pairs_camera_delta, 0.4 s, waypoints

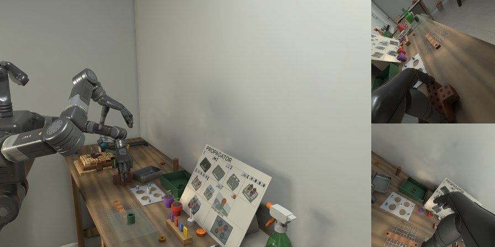R -290 9 1321, 1 97 25, 93 -10 36, 96, tips 15 -12 123, 21 106 124, 4 106 125, -13 107 122, -28 104 102. L -329 267 1659, 1 97 25, -40 -23 89, 88, tips 15 6 124, 23 -98 127, 6 -96 125, -10 -40 64, -21 -39 58. Base. Camera 713, -1 -97 -25

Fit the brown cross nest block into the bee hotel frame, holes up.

R: position x=+0 y=+0 z=+0 rotation rx=+0.0 ry=+0.0 rz=-0.1 thumb thumb_x=+0 thumb_y=+0 thumb_z=+0 | L: position x=-1 y=-24 z=-4 rotation rx=+0.0 ry=-0.5 rz=-0.1 grip=-17 thumb thumb_x=+0 thumb_y=-11 thumb_z=+2 index index_x=+0 index_y=+1 index_z=+0 middle middle_x=+0 middle_y=+6 middle_z=+0 ring ring_x=+0 ring_y=+0 ring_z=-4 little little_x=+1 little_y=+0 little_z=-3 | base forward=+0 left=+0 turn_left=+0.0
